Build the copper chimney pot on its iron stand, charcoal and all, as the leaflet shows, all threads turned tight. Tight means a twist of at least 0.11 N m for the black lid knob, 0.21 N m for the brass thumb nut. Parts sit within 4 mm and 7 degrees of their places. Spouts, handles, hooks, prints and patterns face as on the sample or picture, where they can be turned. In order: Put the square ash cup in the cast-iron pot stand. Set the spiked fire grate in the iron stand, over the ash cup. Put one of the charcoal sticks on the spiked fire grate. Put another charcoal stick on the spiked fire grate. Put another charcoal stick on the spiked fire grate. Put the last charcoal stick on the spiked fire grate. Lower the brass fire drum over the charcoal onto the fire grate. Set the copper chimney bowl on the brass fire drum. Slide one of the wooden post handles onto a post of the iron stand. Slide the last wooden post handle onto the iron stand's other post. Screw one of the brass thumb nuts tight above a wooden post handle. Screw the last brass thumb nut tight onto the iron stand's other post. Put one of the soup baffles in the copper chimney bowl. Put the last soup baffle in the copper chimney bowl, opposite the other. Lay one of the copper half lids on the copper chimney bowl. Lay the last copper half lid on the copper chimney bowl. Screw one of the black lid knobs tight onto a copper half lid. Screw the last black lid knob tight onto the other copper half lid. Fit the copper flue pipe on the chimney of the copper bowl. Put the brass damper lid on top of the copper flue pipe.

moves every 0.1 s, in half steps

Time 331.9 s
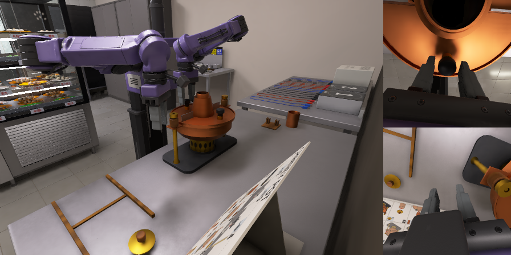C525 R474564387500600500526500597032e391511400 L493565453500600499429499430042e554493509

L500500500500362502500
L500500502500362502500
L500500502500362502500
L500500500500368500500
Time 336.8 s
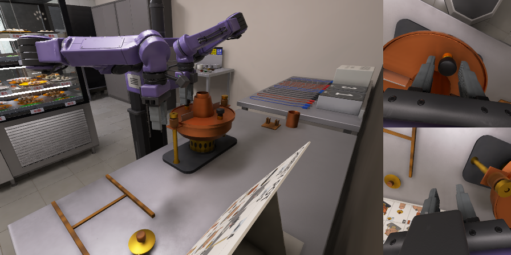C525 R474564387500600500526500597032e391511400 L493566453500600499539501592042e552490510

L500500500500364502500
L500500502498364500500
L500500500498364500500
L500500502500362502500
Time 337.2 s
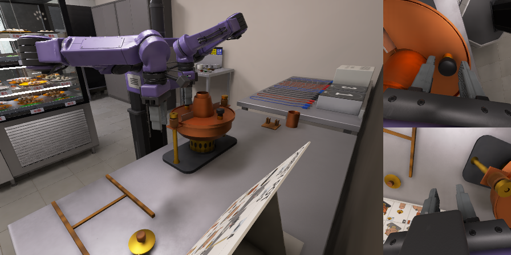C525 R474564387500600500526500597032e391511400 L493566453500600499464501593042e552490510

L500500500500362502500
L500500500500362502500
L500500500500362502500
L500500500498364502500
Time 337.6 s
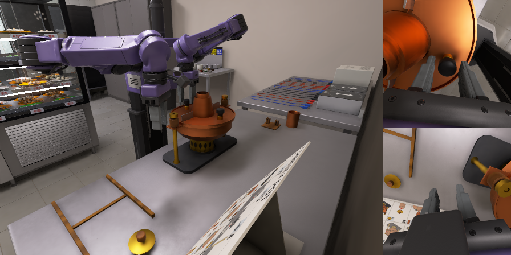C525 R474564387500600500526500597032e391511400 L493566453500600499409500542042e553491509

L500498500498364502500
L500498502500364500500
L500500502500362502500
L500500500500362502500e500502498
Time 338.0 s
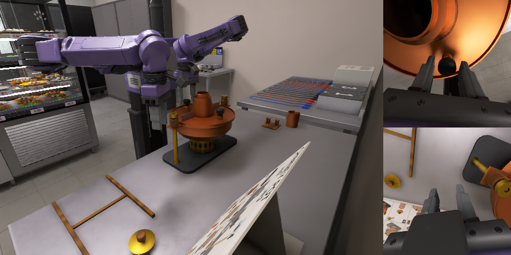C525 R474564387500600500526500597032e391511400 L493566453500600499405500467042e553493509

L500500500500362502500
L500500500500362502500
L500500502500362502500
L500500500500364500500
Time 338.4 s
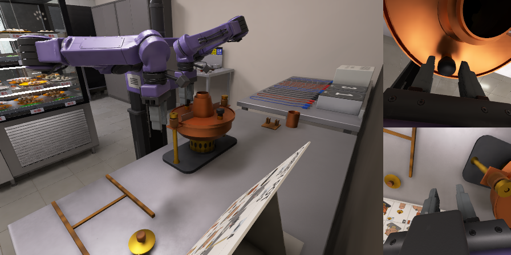C525 R474564387500600500526500597032e391511400 L493566453500600499455499411042e554493509

L500500500500364500500
L500500500500368502500
L500500500500392502500
L500500502500424502478
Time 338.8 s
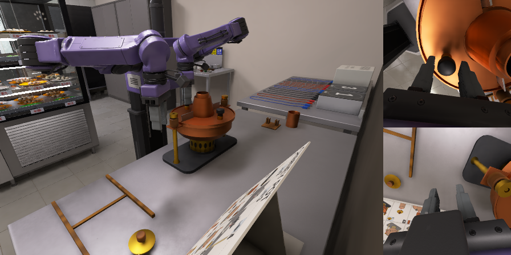C525 R474564387500600500526500597032e391511400 L493566453500600499526499403042e554495509

L500500502500470500500
L500500500500510500500
L500500500500560498500
L500500500500598498500
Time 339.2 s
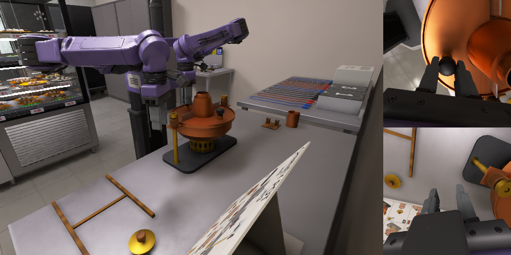C525 R474564387500600500526500597032e391511400 L493566453500600499530499405029e555495509

L500500500500626498500
L500500500500636498500
L500500500500638498500
L500500500500638498500
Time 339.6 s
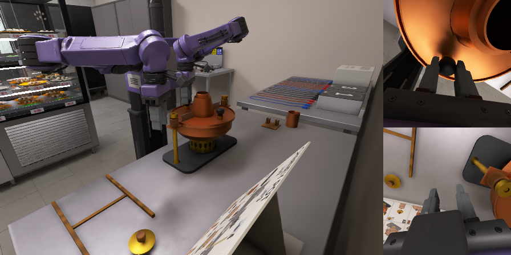C525 R474564387500600500526500597032e391511400 L493566453500600499460499408029e554494509

L500500500500638498500
L500500500500640498500
L500500500500640498500
L500500500500640498500
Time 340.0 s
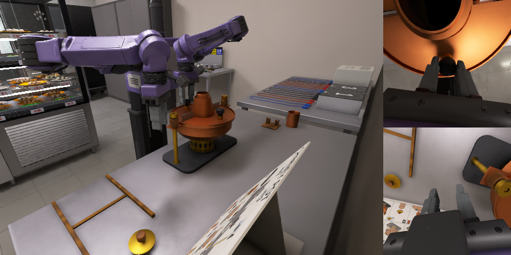C525 R474564387500600500526500597032e391511400 L493566453500600499407499463029e554493509

L500500500500638496500
L500500500500638496500
L500500500500638496500
L500500500500640498500
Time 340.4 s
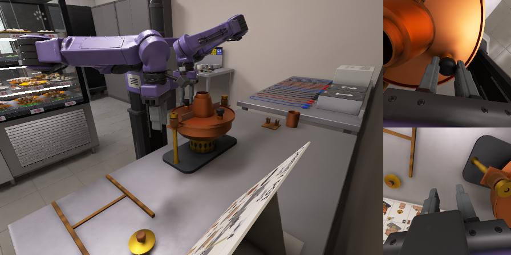C525 R474564387500600500526500597032e391511400 L493566453500600499408500538029e553492509

L500500500500640498500
L500500500500640498500
L500500500500640496500
L500500500500640496500
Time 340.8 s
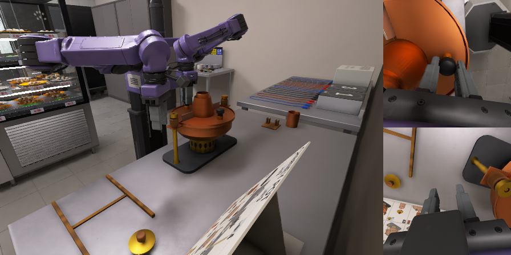C525 R474564387500600500526500597032e391511400 L493566453500600499461501592029e553491509

L500500500500638498500
L500500500500638498500
L500502500500638500500
L500500500500640498500e496490502
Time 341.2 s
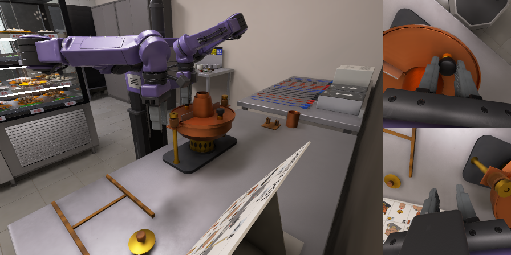C525 R474564387500600500526500597032e391511400 L493566453500600499537500593029e552490509

L500500500500640498500
L500500500498640498500
L500500500500640500500
L500500500500634500500
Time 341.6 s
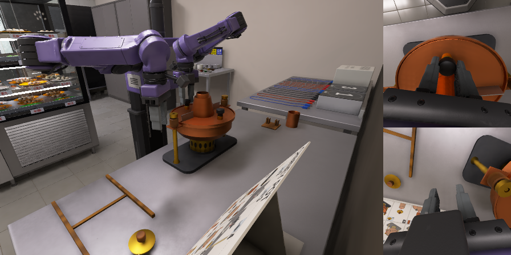C525 R474564387500600500526500597032e391511400 L493566453501600499592500540029e552489510

L500500500500608500500
L498500500500578500500
L500500500500544500500
hold
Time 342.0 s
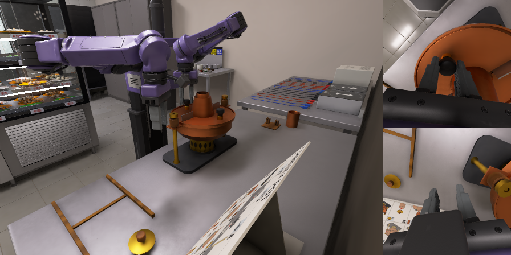C525 R474564387500600500526500597032e391511400 L493566453500600499599499490029e552489510

hold
hold
hold
L500500500500486500500
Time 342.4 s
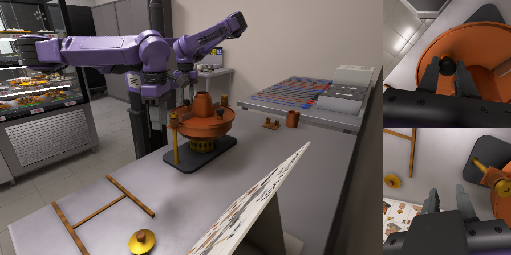C525 R474564387500600500526500597032e391511400 L493566453500600499599499487029e552489510

L500500500500468500513
L500500500500434502500
L500500500498402502500
L500500500498378502500
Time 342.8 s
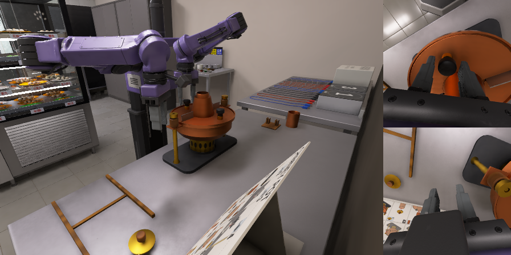C525 R474564387500600500526500597032e391511400 L493566453500600499597500524042e552490510

L500500500498366502500e498498500
L500500500500364502500
L500500500500362502500
L500498500500362502500
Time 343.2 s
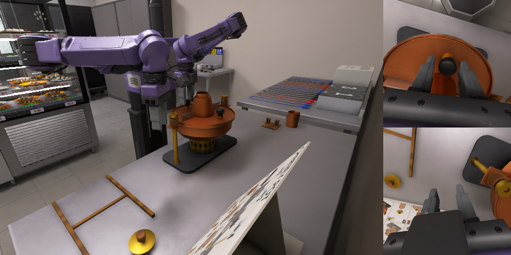C525 R474564387500600500526500597032e391511400 L493566453500600499553501585042e552490510

L500498502500362502500
L500500502500364502500
L500500502500364502500
L500500500500364502500
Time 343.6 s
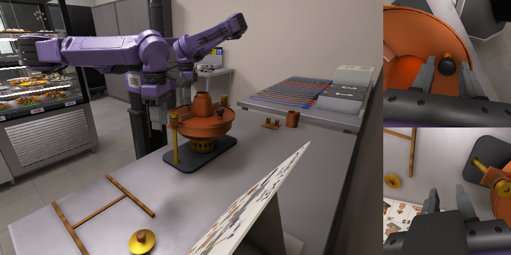C525 R474564387500600500526500597032e391511400 L493566453500600499480501598042e552490510

L500500500500362500500
L500500500500362500500
L500500500498362500500
L500500500498362502500
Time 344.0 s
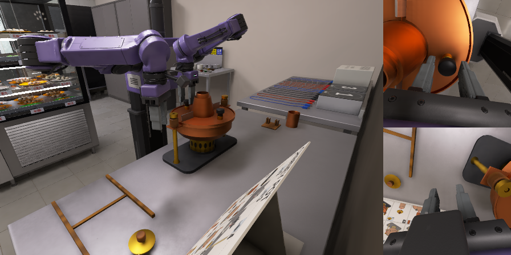C525 R474564387500600500526500597032e391511400 L493566453501600499417501556042e553491509

L500500500498362502500e502500502
L500500500500364502500
L500500500500364502500
L498500500500364502500
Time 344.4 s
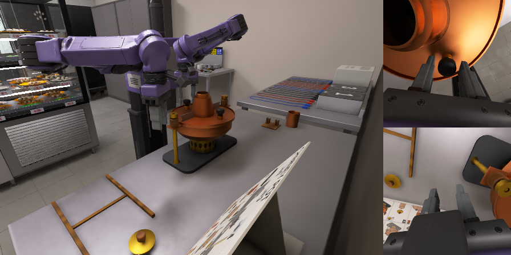C525 R474564387500600500526500597032e391511400 L493566453500600499401500483042e553492509

L498500500500362502500
L500500502500362502500
L500500502500362500500
L500500502500362500500
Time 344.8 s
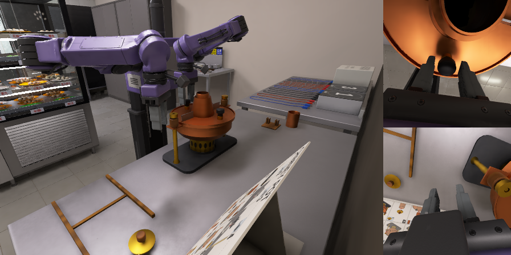C525 R474564387500600500526500597032e391511400 L493566453500600499441499419042e554493509

L500500500500364500500
L500500500498364502500
L500500500498368502500
L500500500500392502500
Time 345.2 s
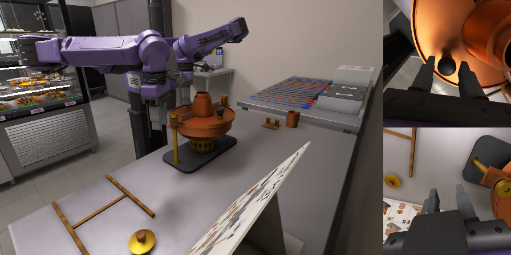C525 R474564387500600500526500597032e391511400 L493566453500600498512498401042e554494509

L500500500500424502478
L500500500500470500500
L500500500500512500500
L500500500500562498500
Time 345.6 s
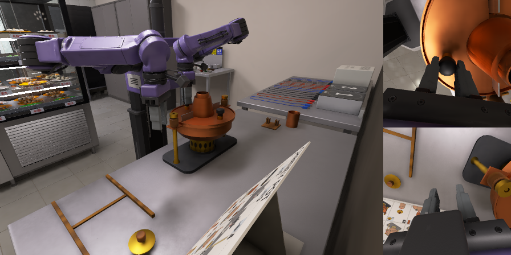C525 R474564387500600500526500597032e391511400 L493566453500600499529499404030e555495509

L500500500500604498500
L500500500500632498500
L500500500500644498500
L500500500500646498500
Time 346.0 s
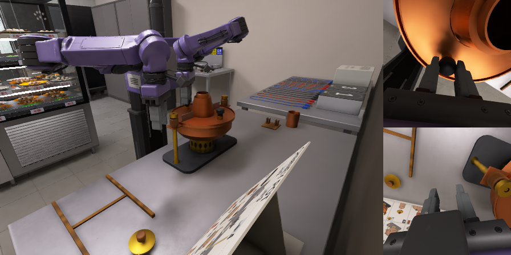C525 R474564387500600500526500597032e391511400 L493566453500600499460499409030e554494509

L500500500500648498500
L500500500500648498500
L500500500500648498500
L500500500500648496500
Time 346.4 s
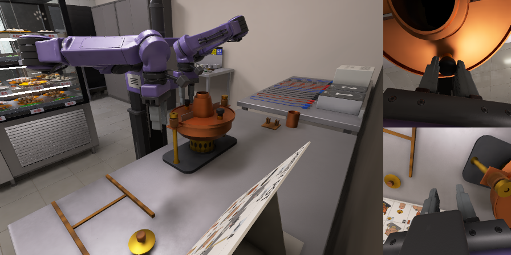C525 R474564387500600500526500597032e391511400 L493566453499600499405499468030e554493509

L500500500500648496500
L500500500500648496500
L500500500500648496500
L500500500500648498500
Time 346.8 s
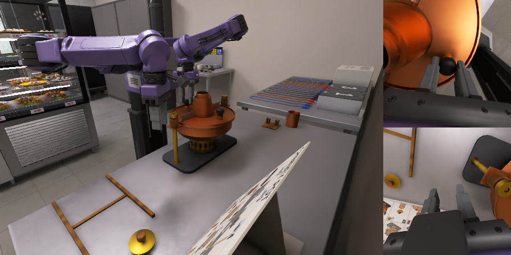C525 R474564387500600500526500597032e391511400 L493566453500600499412501548030e553492509

L500500498500648498500
L500500498500648498500
L500500500500648496500
L500500500500648498500
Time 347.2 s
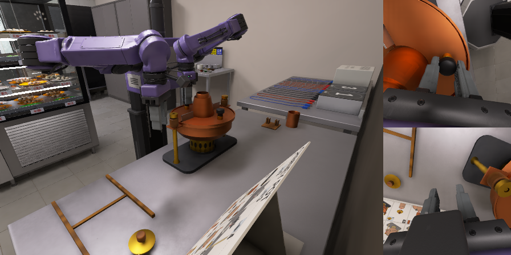C525 R474564387500600500526500597032e391511400 L493566453500600499476501597030e553491509

L500500500500648498500
L500500500500648498500e494490502
L500500500500646498500
L500500500498646498500
